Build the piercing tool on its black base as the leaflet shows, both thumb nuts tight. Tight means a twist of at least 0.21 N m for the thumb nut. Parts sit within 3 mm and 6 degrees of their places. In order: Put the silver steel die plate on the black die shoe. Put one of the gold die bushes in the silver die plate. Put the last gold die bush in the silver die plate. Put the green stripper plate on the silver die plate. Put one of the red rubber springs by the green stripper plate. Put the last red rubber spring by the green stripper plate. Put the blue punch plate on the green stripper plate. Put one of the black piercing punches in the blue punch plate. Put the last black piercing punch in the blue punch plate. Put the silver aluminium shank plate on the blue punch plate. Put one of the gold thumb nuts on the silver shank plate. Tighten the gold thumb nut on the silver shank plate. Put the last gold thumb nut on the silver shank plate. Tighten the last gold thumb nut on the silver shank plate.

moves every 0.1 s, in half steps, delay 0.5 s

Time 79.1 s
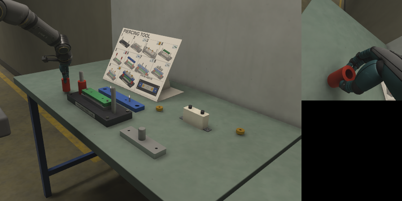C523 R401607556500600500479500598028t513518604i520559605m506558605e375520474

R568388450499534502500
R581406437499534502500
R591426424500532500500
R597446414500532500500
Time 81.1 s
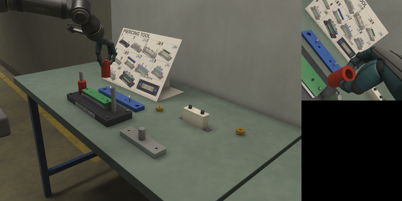C523 R461571500499600500563501578028t513518604i520559605m506558605e370517462

hold
R501500503498500499500
hold
hold
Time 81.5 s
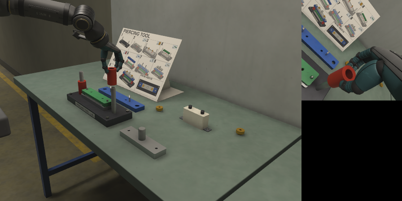C523 R467575492500600500573500568028t513518604i520559605m506558605e373519461

R500504500
R500510500
R500516500
R500522500
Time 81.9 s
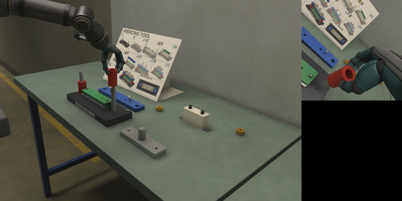C523 R467575492500600500574500567028t513518604i520559605m506558605e373519461

R500532500
R500542500
R500558500
R500570500
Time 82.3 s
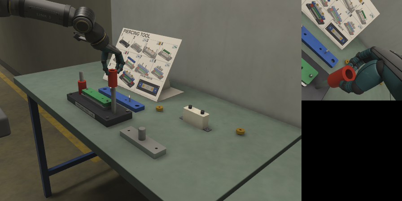C523 R467576492500600500574500567028t513518604i520559605m506558605e373519461

R500580500
R500580500
R500576500
R499566502
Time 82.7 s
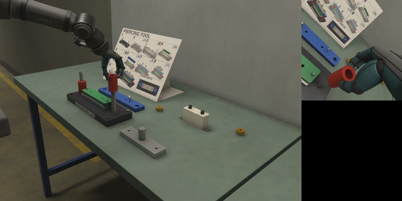C523 R467581492500600500574500567029t513517604i520559605m506558605e374519460

R500552500
R499538502
R500522500
hold
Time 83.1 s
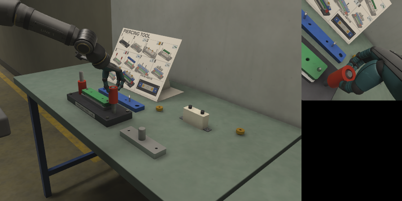C523 R467594492500600500574500567029t513517604i520559605m506559605e376522459

hold
hold
hold
Rt501508499i500496500m500496499
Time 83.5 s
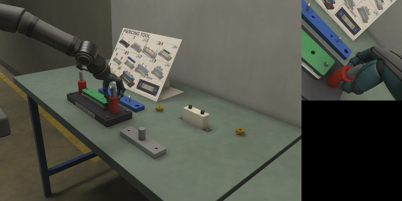C523 R467602492500600500574500567029t513517604i520559605m506559605e379524458

Rt500501500i500499500m500499500
Rt500499500i500501500m500501500
R500496500t500499500i500502500m500502500
R500484500t500498500i500502500m500502500
R500466500t500498500i500503500m500503500
R500440500t500492500i500508500m500509500
R501416503t500488500i500514500m500514500
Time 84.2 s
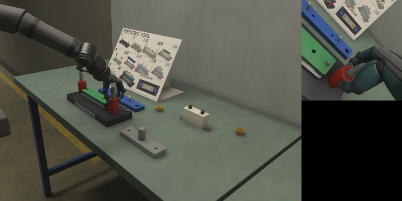C523 R467603492500600500574500567031t513516604i520560605m506559605e380524458

R500394512t500485500i500516500m500516500
R501386529500498500500t500490500
R500414566
R500456603
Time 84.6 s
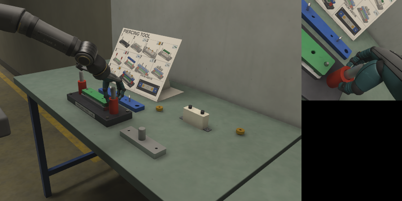C523 R467601492500600500574500567036t512514604i520562605m506562605e379524458

R500506627
R499542635502500501500
R498564633
R500578627
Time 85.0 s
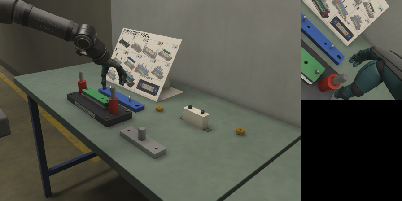C523 R467586493501600499574500567066t512500605i520579605m506578606e375520460

R499584617
R499588605
R499586586
R500582566
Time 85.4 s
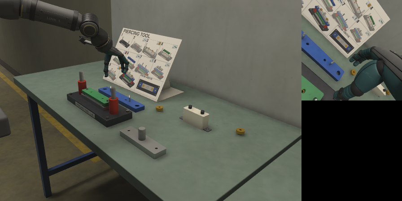C523 R467583511500600499573500568069t512498605i520580605m506580605e377521468

R501570540
R500558523
R499538509
R500520504500498500500
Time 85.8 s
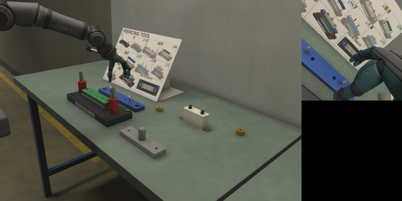C523 R467596530500600500573500568069t512498605i520580605m506580605e383527477

hold
hold
hold
R501514498
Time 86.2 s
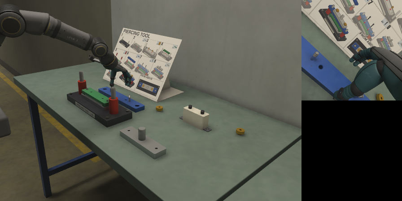C523 R467608539500600500573500568069t512498605i520580605m506580605e387533482

R501528498
R500544496
R499548497
R501544498501502498500
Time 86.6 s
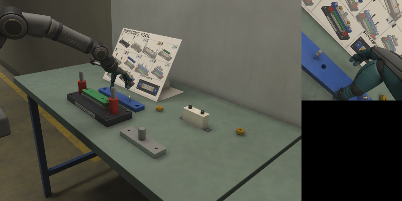C523 R467611540500600500573500569069t512498605i520580605m506580605e388534482

R501536498
R501522498
hold
hold
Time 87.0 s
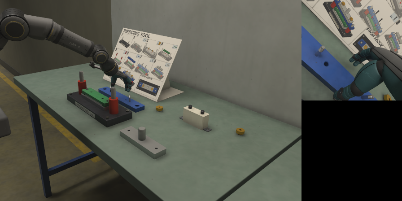C523 R467615539500600500573500569069t512498605i520580605m506580605e389535482

hold
hold
Rt500505500i500495500m500495500
hold
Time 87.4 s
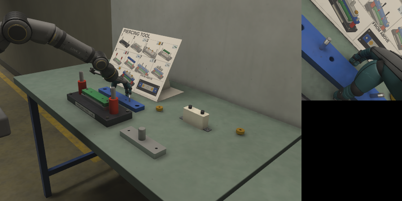C523 R467621539500600500573499568069t512498605i520580605m506580605e390538483

Ri500495500m500495500
Rt500504500i500495500m500495500
Rt500504500i500495500m500495500
Rt500504500i500495500m500495500
Rt500504500i500495500m500495500
Rt500504500i500495500m500495500
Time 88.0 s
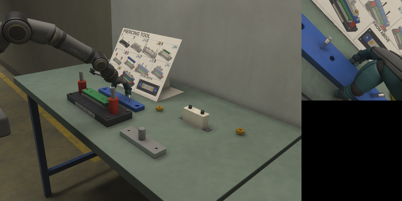C523 R467621539500600500573499568062t512502605i520576605m506577605e391538483

Rt500499500i500498500m500499500
Rt501509500i500496500m500496499
Rt501519498i499492499m500492498
Rt502526496i499488499m499488497
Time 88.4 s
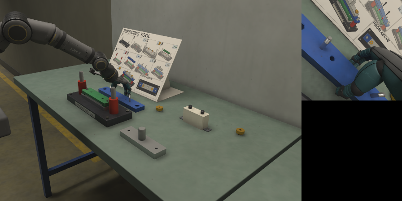C523 R467621539501600500573499568052t512506605i520571605m506571606e391538483

R500492500
R500478500t502526495i499486498m499486497
R500456500t502525495
R500430500
R498404496
R495382492
R489368487
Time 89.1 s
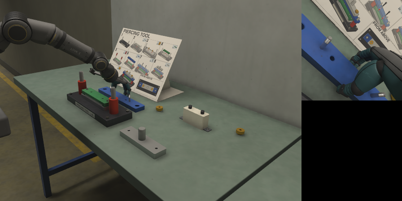C523 R467621539500600500573499568047t513509605i520568605m505568605e391538483

R481362477
R468368464
R455382447
R441410431
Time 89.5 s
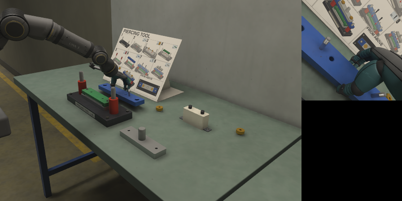C523 R467613539500600500573499568046t513509605i520568605m505568605e388534482

R432446419
R430478419
R437504426
R448514440t500526495m500487497
